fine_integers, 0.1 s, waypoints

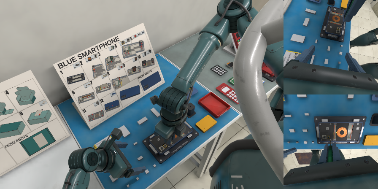R 335 -119 888, 0 0 -100, -3 -100 0, 12. L 402 8 867, -16 -62 -76, -97 25 0, 100. Base. Camera 151 191 1525, 46 -48 -75, -77 -64 -7
33487,-11863,88844,31395,-460,21,1223,40164,755,86672,15517,-19978,5662,10000,0,0,0

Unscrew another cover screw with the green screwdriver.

33476,-11874,88865,30220,-8542,20,0,40110,827,86685,15434,-19992,5699,10000,-49,-31,-2
